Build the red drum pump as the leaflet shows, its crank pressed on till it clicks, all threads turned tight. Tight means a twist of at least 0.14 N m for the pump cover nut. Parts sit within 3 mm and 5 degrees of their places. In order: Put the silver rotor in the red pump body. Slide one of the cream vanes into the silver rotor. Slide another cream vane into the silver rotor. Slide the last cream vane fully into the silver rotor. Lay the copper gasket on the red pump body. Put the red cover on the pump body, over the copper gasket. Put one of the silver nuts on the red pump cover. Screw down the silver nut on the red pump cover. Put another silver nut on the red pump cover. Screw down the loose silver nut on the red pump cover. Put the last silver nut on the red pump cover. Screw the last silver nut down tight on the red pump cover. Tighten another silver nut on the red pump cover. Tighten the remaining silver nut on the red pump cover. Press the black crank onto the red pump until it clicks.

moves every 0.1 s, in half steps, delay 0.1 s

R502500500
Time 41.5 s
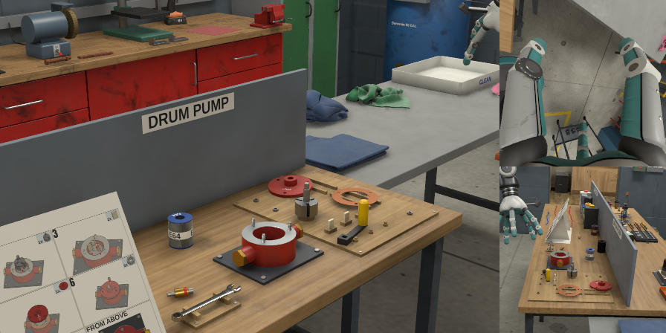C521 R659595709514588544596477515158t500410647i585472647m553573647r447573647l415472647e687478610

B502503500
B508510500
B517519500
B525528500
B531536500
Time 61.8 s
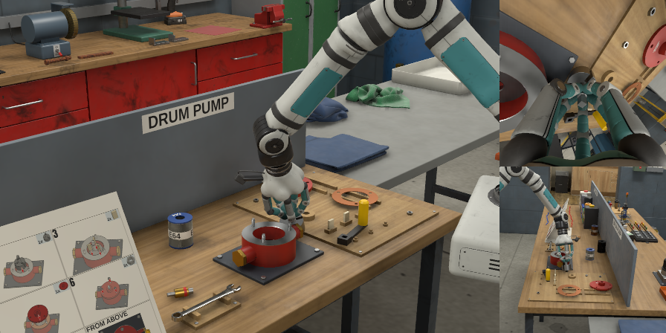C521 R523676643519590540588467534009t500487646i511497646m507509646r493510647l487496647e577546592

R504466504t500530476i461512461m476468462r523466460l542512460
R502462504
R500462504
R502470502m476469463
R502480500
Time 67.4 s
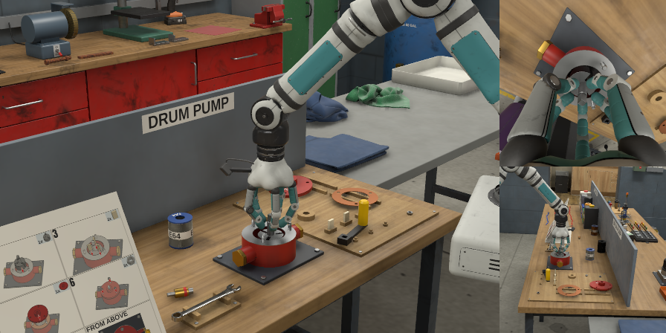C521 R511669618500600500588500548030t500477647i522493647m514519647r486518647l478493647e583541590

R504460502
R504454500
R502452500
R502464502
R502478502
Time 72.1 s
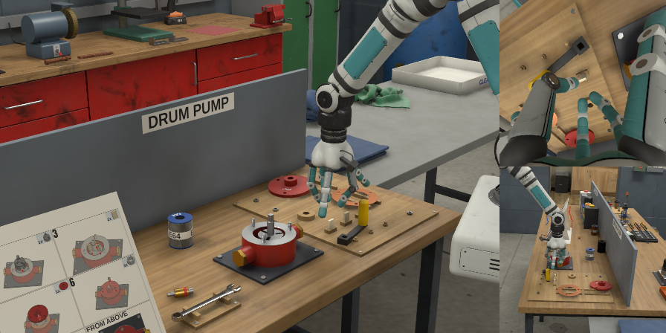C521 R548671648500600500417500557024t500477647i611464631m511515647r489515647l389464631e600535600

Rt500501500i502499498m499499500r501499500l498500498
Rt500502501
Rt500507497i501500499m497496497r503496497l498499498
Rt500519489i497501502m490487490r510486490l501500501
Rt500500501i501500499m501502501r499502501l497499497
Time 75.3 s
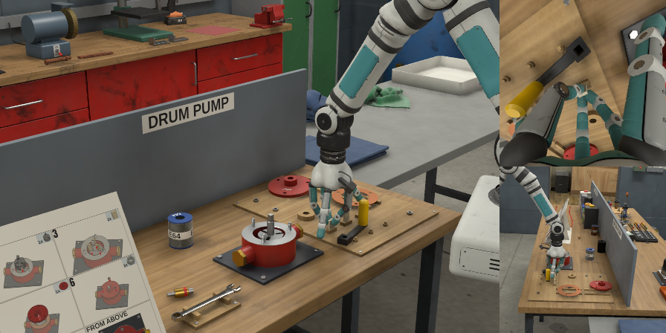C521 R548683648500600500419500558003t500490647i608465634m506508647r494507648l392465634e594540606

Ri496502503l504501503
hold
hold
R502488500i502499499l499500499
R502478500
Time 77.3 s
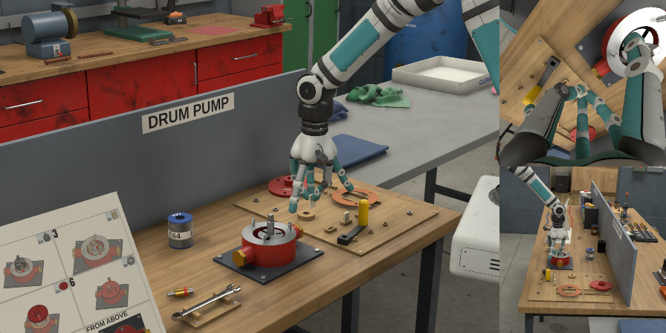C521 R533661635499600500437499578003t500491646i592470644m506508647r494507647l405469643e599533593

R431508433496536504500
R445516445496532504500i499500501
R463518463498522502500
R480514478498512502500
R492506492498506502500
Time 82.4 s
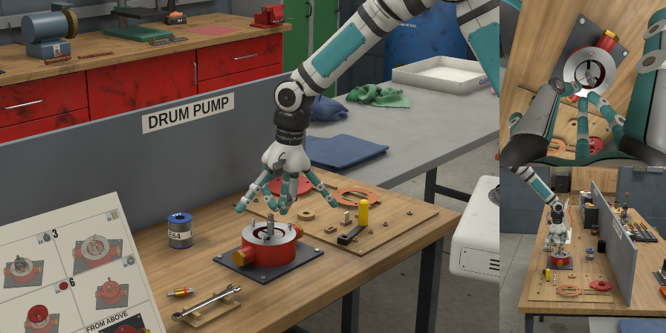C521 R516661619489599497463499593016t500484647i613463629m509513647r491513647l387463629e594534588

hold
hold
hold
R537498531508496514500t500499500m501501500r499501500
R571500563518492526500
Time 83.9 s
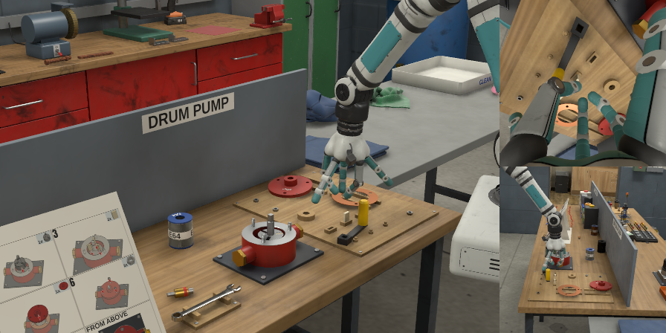C521 R556669657496600502446496584018t500483647i613463629m510514647r490514647l387463629e606533601

R510506508
R504502502500500498500
hold
hold
hold
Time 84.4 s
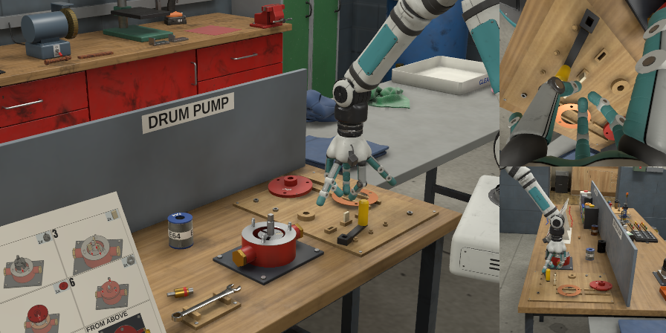C521 R558671659500600500446500584018t500483647i613463629m510514647r490514647l387463629e604535604

hold
R500498498
hold
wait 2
R502522498
R502544498
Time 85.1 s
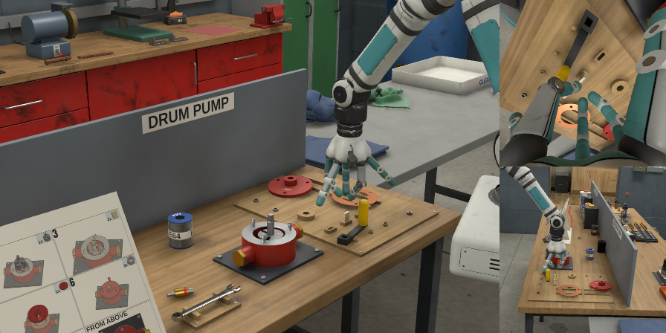C521 R558671659500600500446500584018t500483647i613463629m510514647r490514647l387463629e604535604

R502546498
R502536500
R502526498
R502518498
R502512500
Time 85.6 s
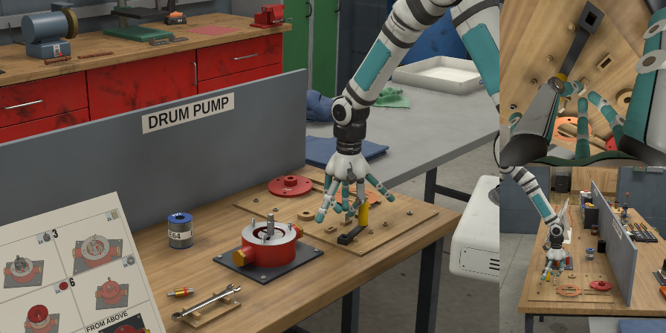C521 R558682658500600500446500584018t500483647i613463629m510514647r490514647l387463629e600539609

R502506500
R502502500
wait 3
Rt500504500m498497500r502497500
Rt500505500m497496500r503496500
Rt500505500m497496500r503496500
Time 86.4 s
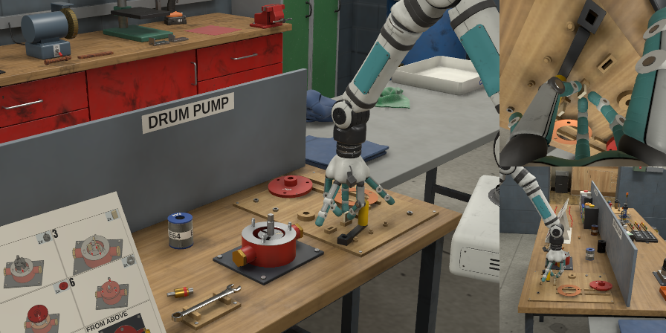C521 R558683658500600500446500584017t500484647i613463629m510514647r490514647l387463629e599540610

Rt500505500m497495500r503495500
Rt500505500m497495500r503495500
Rm497495500r502497500
Rt500500499m495494501r501500499
Rt500505497i499500501m495494499r504495497
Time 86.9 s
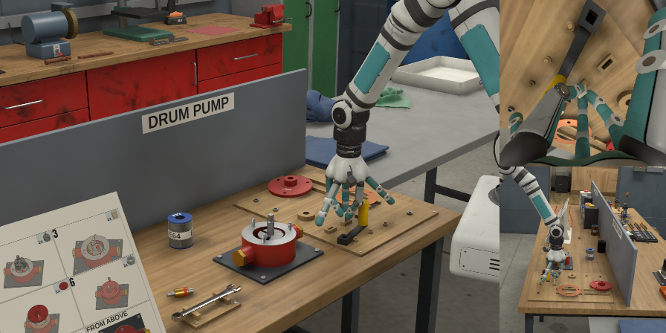C521 R558683658500600500446500584006t500490648i613463629m507508648r493510648l387463629e599540610

Rt500512493i495502504m493492492r507490493l503501503
Rt500518489i494502505m491488487r510486490l506502505
Rt500518489i494502505m490487487r510486490l506502505
Ri494502505l506502505
Ri494502505l506502505
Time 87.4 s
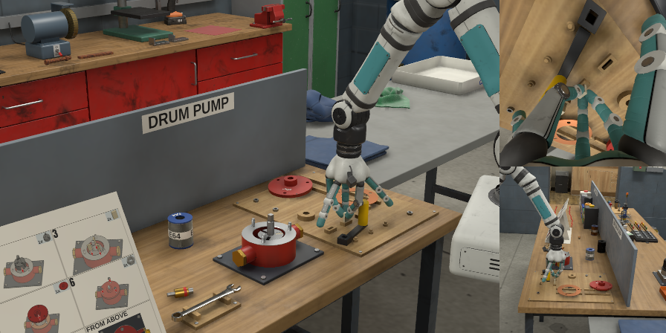C521 R558683658500600500446500584003t500491646i608465633m506507647r494509647l392465634e599540610

Ri494502504l506502505
Ri494502504l506502504
R502492500i494502504l506502504
R502484498i493502504
R502474498i493502504l505502503
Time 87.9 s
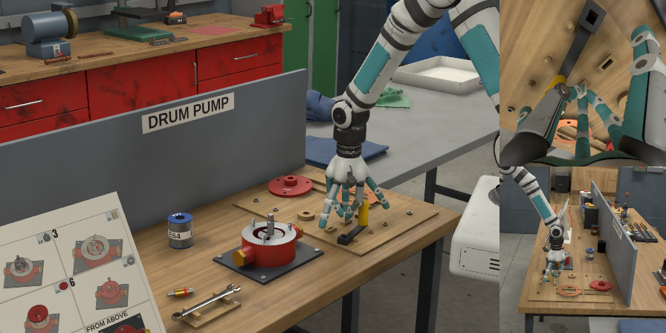C521 R558683659500600500446500584003t500491646i599468640m506507647r494509647l401468640e599540610

R502468500t500516490i494502503
R502468500i494502503l504501502
R502476500l503501502
R500484500
Rr509486490l503501501
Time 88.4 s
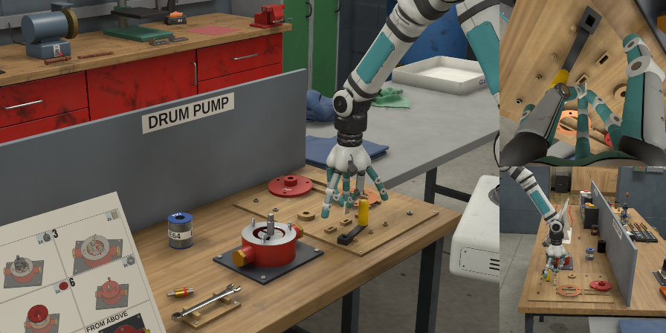C521 R558676658500600500446500584003t500491646i590471645m506507647r494509647l406469643e602537607

Rl501500500
hold
Rl502501501
R500474496500498500500
R496430494
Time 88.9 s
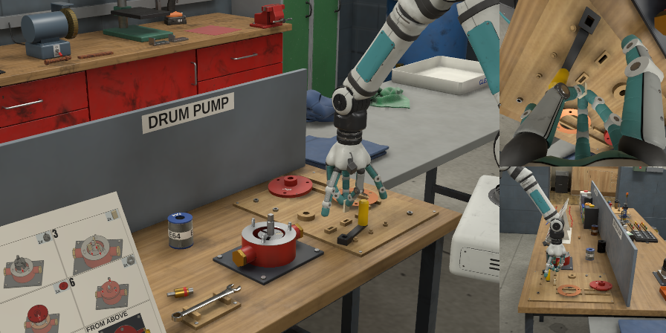C521 R558675658500600500446500584003t500491646i589471645m506507647r494509647l408470644e602537606

R492400488500496500500
R486396482500492500500
R476402474502490500500
R467408467502488500500
R459416459502484500500
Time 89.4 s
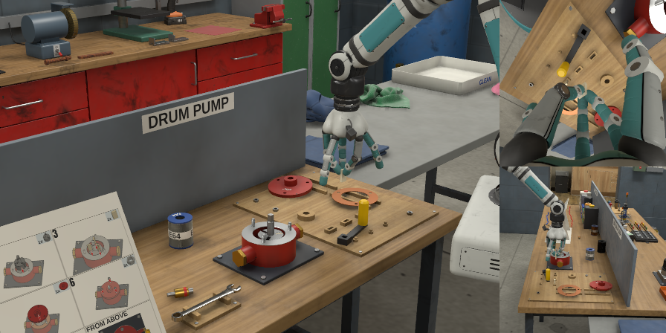C521 R554651654500600501441499581003t500491646i589471645m506507647r494509647l410471645e611529594

R451426451502480500500
R443440443502478500500
R437454437502476500500
R433472433502474500500
R431490431502472500500m491486489
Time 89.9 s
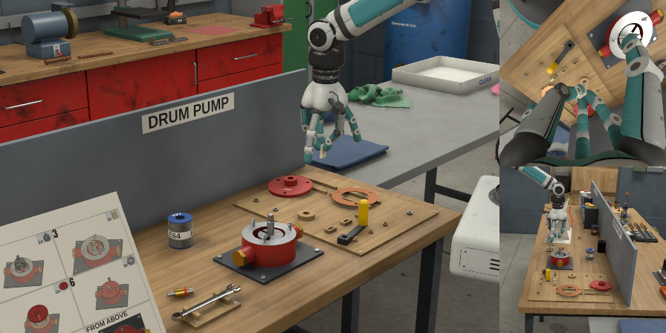C521 R539633640500600504427497568003t500491646i589471645m506507647r494509647l410471645e614526584

R431510431502472502500
R433526433504474502500
R439542437504476500500
R445560445502478500500
R455574455502482500500
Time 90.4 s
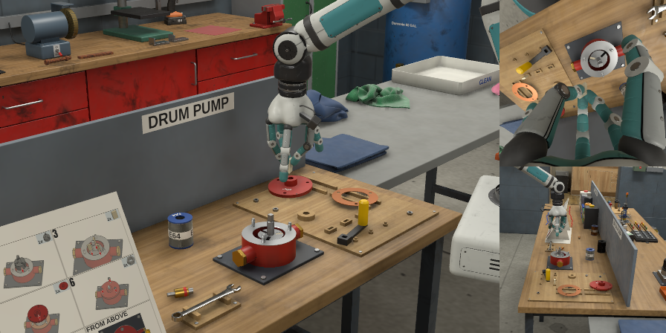C521 R520637622499600507412496547003t500491646i589471645m506507647r494509647l410471645e604529582

R463582463502486502500
R474582472500488502500
R486576482500492502500
R494560492500496502500
R500540496
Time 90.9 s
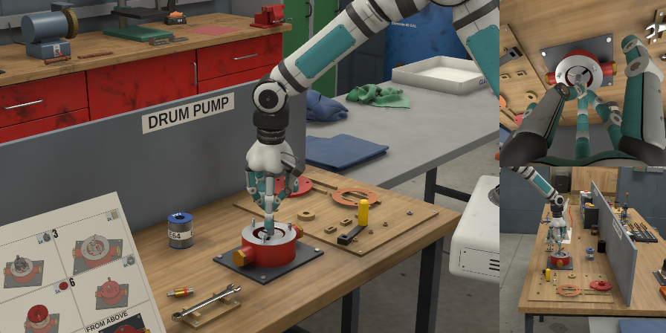C521 R510659612498600509406495535003t500491646i589471645m506507647r494509647l410471645e589536583

R502520500
R502506500
hold
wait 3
R504498502
R504498504
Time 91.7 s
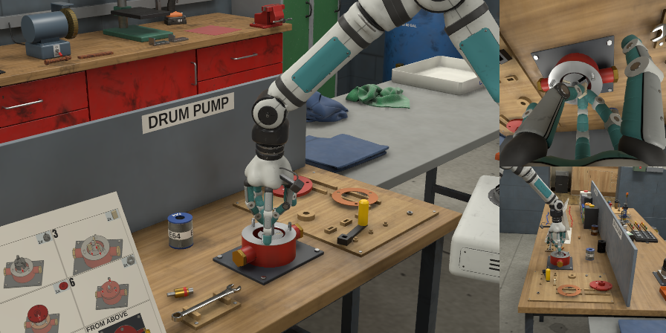C521 R509665612498600509406495534003t500491646i589471645m506507647r494509647l410471645e586538584

hold
hold
hold
R504508500
R504518500500498500500
R502520500t500515491m492485489r509485490
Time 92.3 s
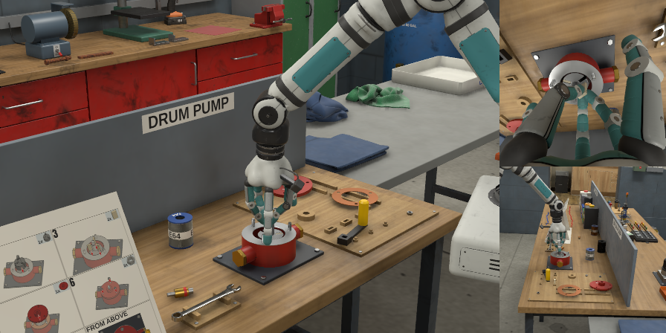C521 R509666612497600508406495534003t500491646i589471645m506507647r494509647l410471645e586538584

R502516500
R502512502
R504508502500500500500
R504504502
R502502500
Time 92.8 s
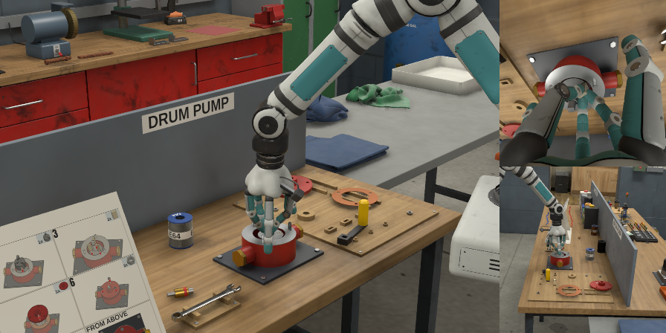C521 R509671612498600509406495534003t500491647i589471645m506507647r494508647l410471645e583540585

hold
hold
hold
R502504500504500500500
R502510500508500498500
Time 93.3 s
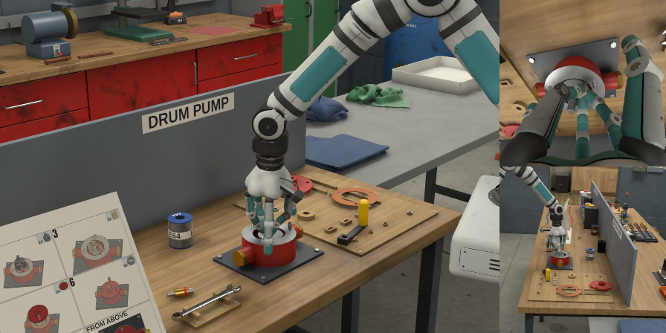C521 R509671612498600509406495534003t500491647i589471645m506507647r494508647l410471645e583540585

R502514500508500498500
R502512500508500498500
R504506502
R504504502504500500500
hold
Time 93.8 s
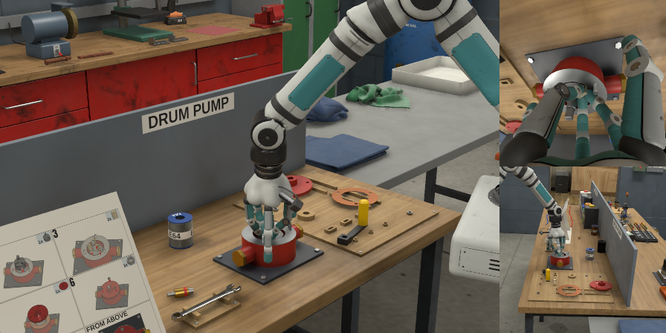C521 R509674612500599515406495533003t500491647i589471645m506507647r494508647l410471645e580541584

R502500500
hold
hold
Rt500508495m496493495r505492495
Rt500500501m500499500r500499500
Rt500499500m500501500r500501500
